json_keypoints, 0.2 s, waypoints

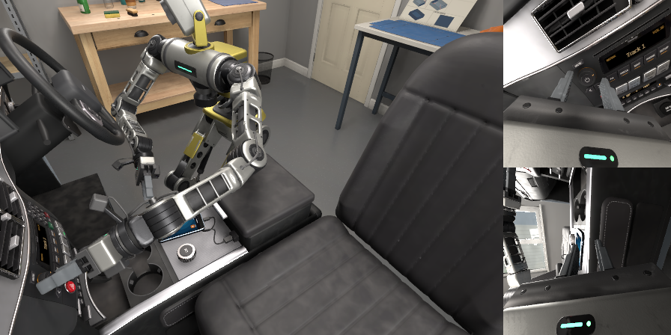R 429 151 91, 48 81 -33, 14 -44 -89, 30. L 719 385 275, 88 -37 -29, -47 -62 -63, 50. Base. Camera 685 804 751, -58 -50 -65, -66 75 2
{"right": {"points": [370.5, 53.6, 130.9, 425.1, 162.0, 113.6, 432.0, 139.9, 69.3]}, "left": {"points": [613.7, 429.4, 310.7, 702.8, 362.8, 253.5, 735.9, 406.2, 297.5]}, "base": [0.0, 0.0, 0.000]}

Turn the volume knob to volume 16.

{"right": {"points": [370.8, 53.6, 130.4, 425.1, 162.1, 113.4, 432.1, 140.1, 69.0]}, "left": {"points": [611.9, 430.4, 311.6, 701.1, 364.0, 254.4, 734.1, 407.5, 298.4]}}
